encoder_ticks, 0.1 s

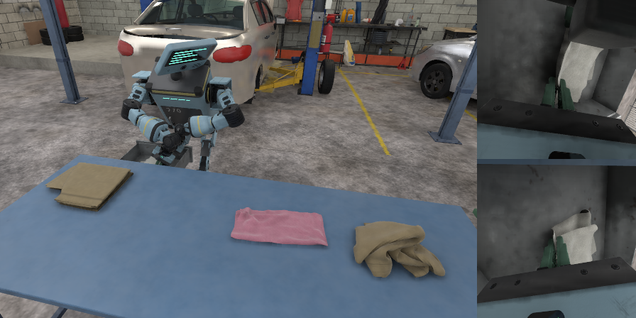R joints 123 -10 -110 64 -94 99 71, 533 0 731, 6 -50 -87, 3 -87 50, 4. L joints 126 30 -115 125 52 -43 114, 425 5 730, 22 -49 -84, -1 -86 50, 7. Torso joints 290. Base. Camera 1744 679 1588, -84 -16 -51, -20 98 2
3447,1936,791,2778,978,3173,2861,4,3484,2387,734,3470,2640,1557,3350,7,290,0,0,2048

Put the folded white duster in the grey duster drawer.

3446,1933,790,2773,976,3172,2860,0,3482,2389,733,3471,2637,1558,3349,6,290,0,0,2048
